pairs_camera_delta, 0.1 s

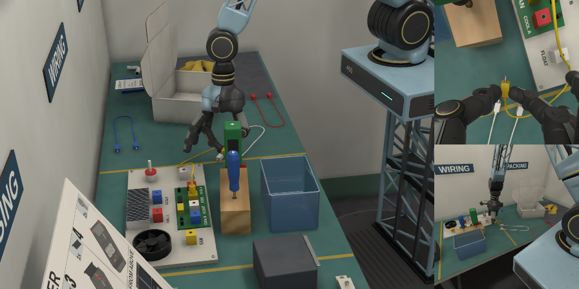R 19 2 1631, 2 93 37, -96 -9 26, 8, tips 0 -19 175, 30 94 176, 0 12 177, -30 94 176. Base. Camera 893, -5 -87 -49

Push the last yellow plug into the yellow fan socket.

position x=-33 y=+3 z=-9 rotation rx=-0.8 ry=+11.8 rz=+7.8 grip=-8 thumb thumb_x=+0 thumb_y=+8 thumb_z=-3 index index_x=+0 index_y=+0 index_z=+0 middle middle_x=+0 middle_y=-12 middle_z=-5 ring ring_x=+0 ring_y=+0 ring_z=+0 | base forward=+0 left=+0 turn_left=+0.0
